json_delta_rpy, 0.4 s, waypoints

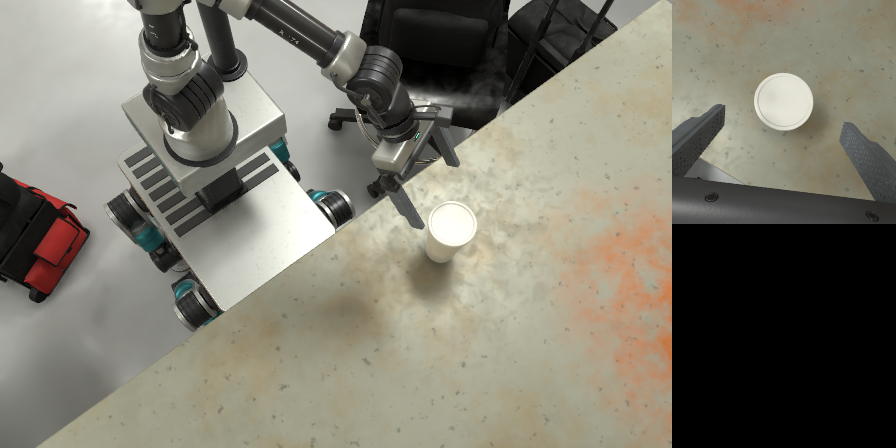R 456 241 1098, 46 19 -87, 38 -93 0, 128. Camera 709 -171 2079, -29 22 -93, 61 79 0

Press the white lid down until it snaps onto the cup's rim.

{"done": true}
